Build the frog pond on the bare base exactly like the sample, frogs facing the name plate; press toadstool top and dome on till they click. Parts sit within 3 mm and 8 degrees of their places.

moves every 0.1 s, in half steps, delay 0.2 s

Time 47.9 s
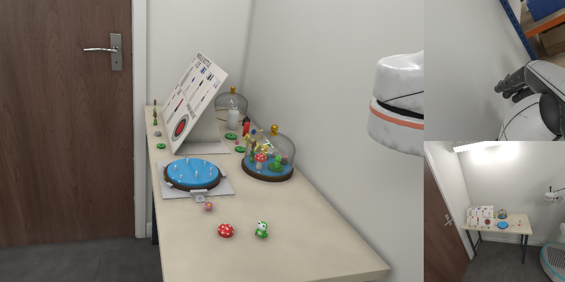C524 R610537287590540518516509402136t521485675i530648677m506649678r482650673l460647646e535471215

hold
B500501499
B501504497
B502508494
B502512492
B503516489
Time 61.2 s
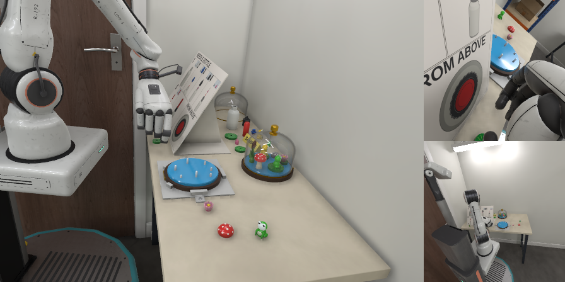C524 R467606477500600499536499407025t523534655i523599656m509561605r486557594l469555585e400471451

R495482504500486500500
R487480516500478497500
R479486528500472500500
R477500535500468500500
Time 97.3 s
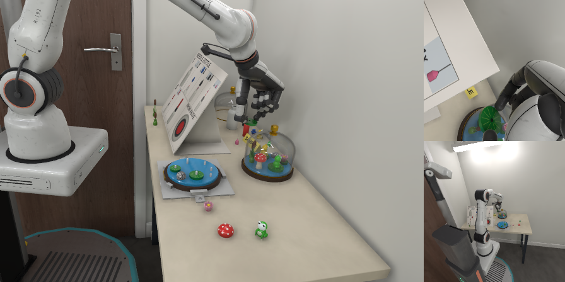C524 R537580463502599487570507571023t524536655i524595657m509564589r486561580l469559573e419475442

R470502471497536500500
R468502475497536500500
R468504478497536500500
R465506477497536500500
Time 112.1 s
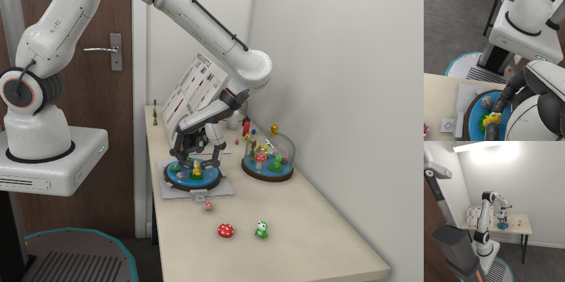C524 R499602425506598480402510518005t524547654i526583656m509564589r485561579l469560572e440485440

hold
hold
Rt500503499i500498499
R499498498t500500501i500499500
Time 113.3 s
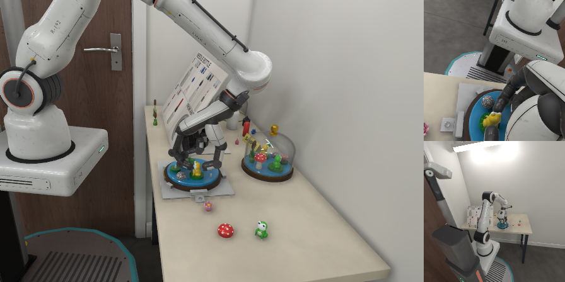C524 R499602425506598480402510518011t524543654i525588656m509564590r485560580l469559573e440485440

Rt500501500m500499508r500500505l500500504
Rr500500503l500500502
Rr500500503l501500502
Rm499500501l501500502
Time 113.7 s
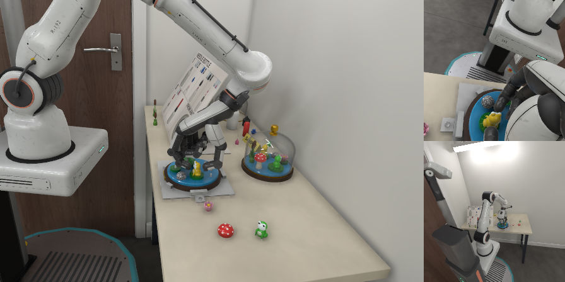C524 R499602425506598480402510518014t524541655i525592656m509562602r486558590l469557580e440485440

Rr500500502l501500502
hold
Rl500499501
R497496500l500499501
R497488500e500488500
R500474500l501499501e500476500
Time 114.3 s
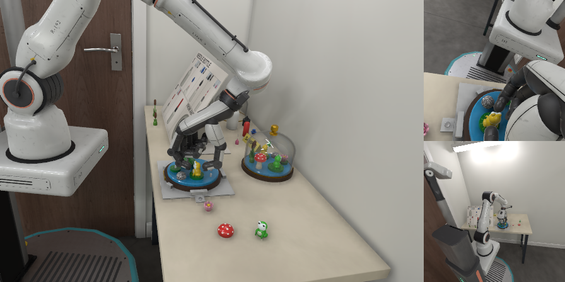C524 R499602425506598480402510518013t524542654i525592656m508561605r486558593l469556584e440485440

R500462500e500464500
R497454500e497458500
R497448500e497456500
R499448498e497456500
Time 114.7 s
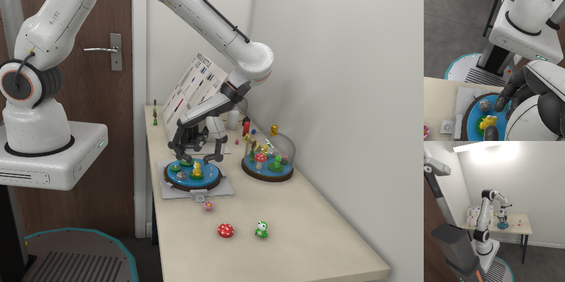C524 R499596425506598480402510518013t524542654i525592656m508561605r486557593l470555585e440480440

R499456498e500460500
R497462500e502462499
R497462500e500462500
R497458500e500460500
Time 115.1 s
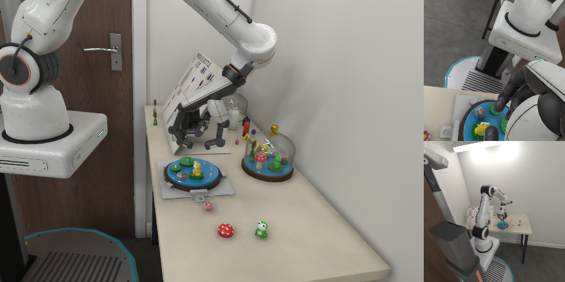C524 R499586425506598480402510518013t524542654i525592656m508561605r486557593l470555585e439471440

R499460498e502462499
R499460498e502460499
R497460500e502460499
R497456500e500458500
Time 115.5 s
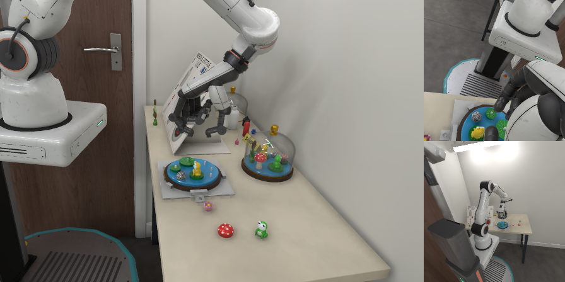C524 R499577425506598480402510518013t524542654i525592656m508561605r486557594l470555585e439462440

R497458500e500458500
R499458498e500460500
R497460500e502462499
R497462500e503462500
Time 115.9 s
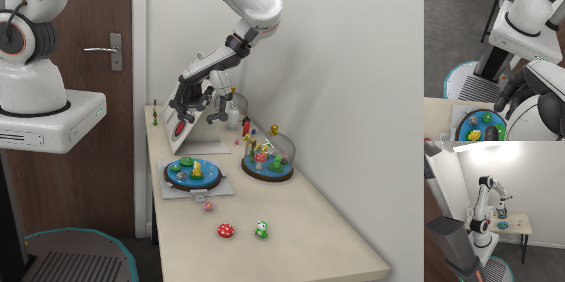C524 R499568425506598480402510518013t524542654i525592656m508561605r486557594l470555585e439453440

R497468500e506462500
R499480498e506474500
hold
hold
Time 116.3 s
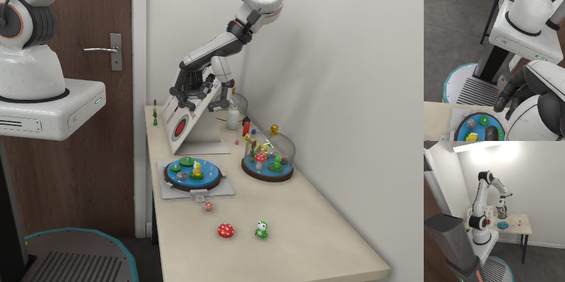C524 R499561425506598480402510518013t524542654i525592656m508561605r486557593l470555585e439444440

hold
hold
hold
R503492516502498499500
R507484533504496499500t500501500i500498500
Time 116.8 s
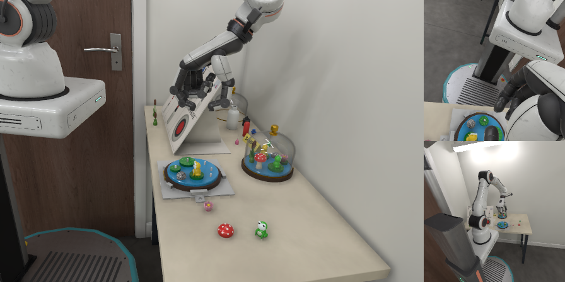C524 R499561425506598480402510518013t524542654i525592656m508561605r486557594l470555585e440443440

R516476555506494498500t500502499l500500499
R523470573506492498500t500501500l500501500
R526464583507490496500t500501500
R527464587509490495500l501500500
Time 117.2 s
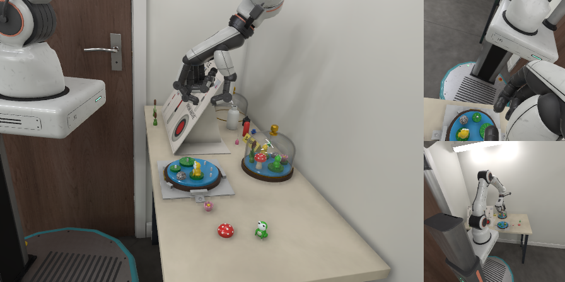C524 R502558432507598483402510516012t524543654i525591656m508561605r486557593l470555585e439443442

R527462590510490497500t500501500i500498499
R528462592512490498500t500500501i500499500
R530464590513490497500
R531468589515490495500
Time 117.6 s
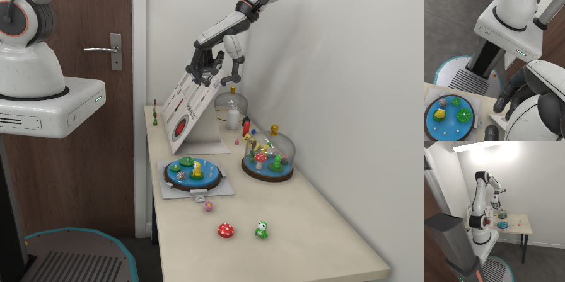C524 R508550451511599489401512509011t524543654i525590656m508561605r486557593l470556584e440444448

R531472592516488494500
R531478592516488494500t500500499
R532484593515490493500
R533492591515490493500
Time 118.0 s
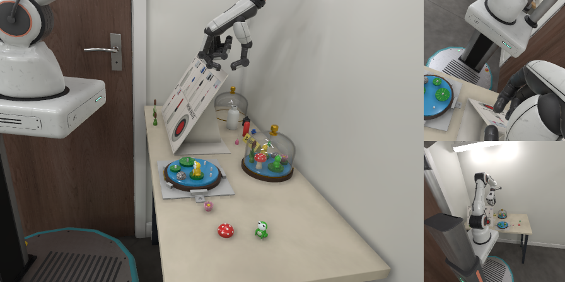C524 R514544469513599497401513503011t524543655i525590657m508561605r486557593l470555584e443447454

R532498593516488494500
R531506592515488493500
R530516593516490491500
R524522593516490491500
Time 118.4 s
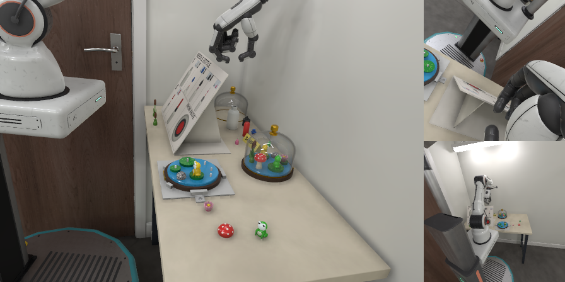C524 R522541491516598508401516497011t524543654i525590657m508561605r486557593l470555584e449453461

R521528592518488490500
R518532592518490490500
R514538590516490491500
R510544589516490491500
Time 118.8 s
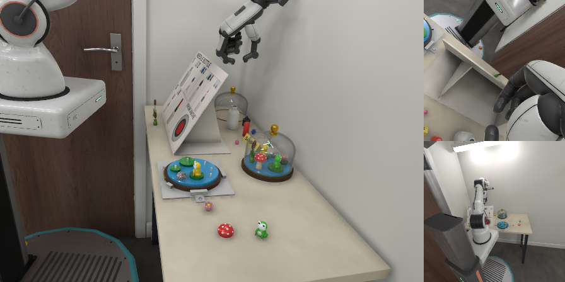C524 R529546515519596521403522490011t524543654i525590657m508561605r486557593l470555584e454462469

R503548587516490491500
R497550586516490491500
R495550586515492493500
R491552584516492494500
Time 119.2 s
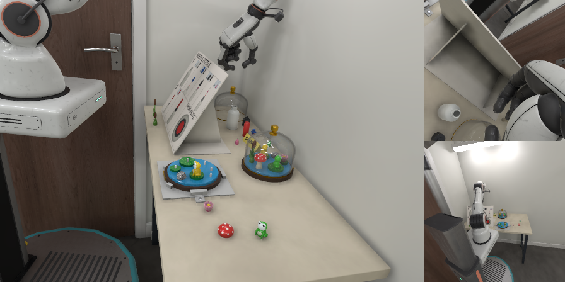C524 R531556536521592532405527485011t524543654i525590657m508561605r486557593l470555584e457471477

R486552583516492494500
R482550584516490497500
R475550585514490501500
R471550580513490502500
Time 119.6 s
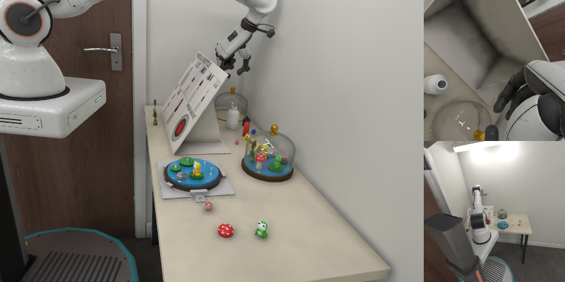C524 R529567556522588542407531482011t524543654i525590657m508561605r486557593l470555584e458480485

R463552577512488505500
R455554570512488508500
R446560557511486509500
R440564544508486512500
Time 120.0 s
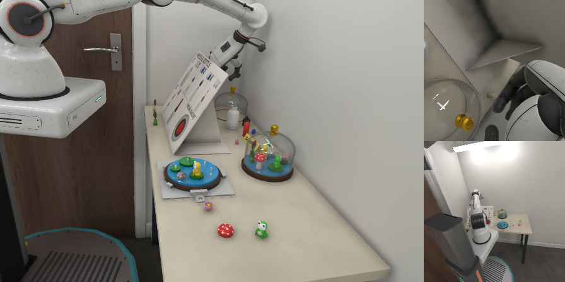C524 R522578575515585550407530477011t524543654i525590657m508561605r486557593l470555584e459495493

R440564528506486513500
R443562517505486512500
R454548508503490510500
R467534502502494506500
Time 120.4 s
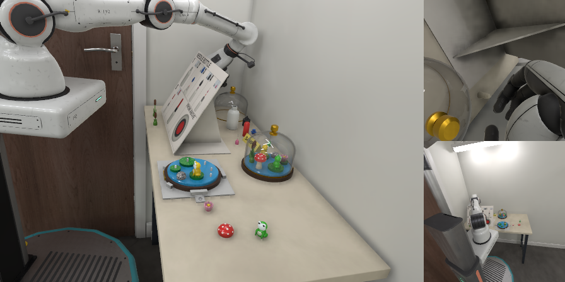C524 R509592585502583555408523468011t524543654i525590657m508561605r486557593l470555584e458510499

R482514497503496503500
hold
hold
R497498497
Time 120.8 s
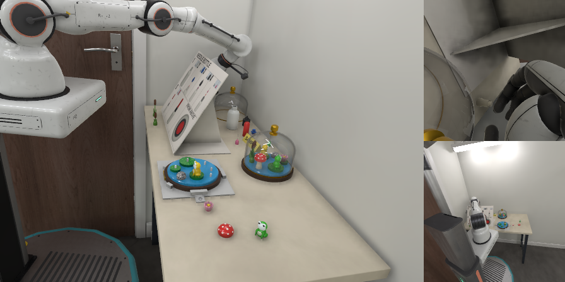C524 R501600587494582556409519464011t524543654i525590657m508561605r486557593l470555584e457514500

hold
hold
hold
hold
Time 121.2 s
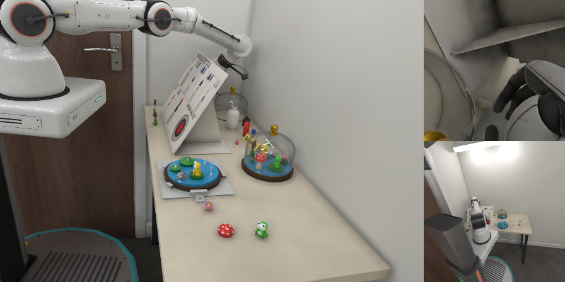C524 R501600587494582557409518464011t524543654i525590657m508561605r486557593l470555584e457514500

hold
R488498495496496498500
R478500493490494498500
R472504495490494501500
R472506498493496504500
R476510497497500505500
